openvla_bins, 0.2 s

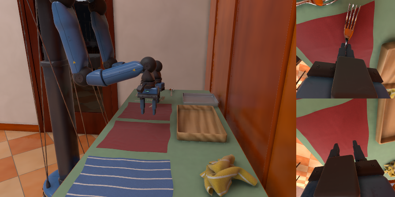R 2 62 1033, 1 96 29, 98 5 -21, 45. L 54 15 1394, 1 96 29, 85 14 -50, 7. Base. Camera 468, -1 -96 -29

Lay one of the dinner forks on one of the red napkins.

128 128 128 128 128 128 122 124 133 115 128 107 123 13 128 128 128
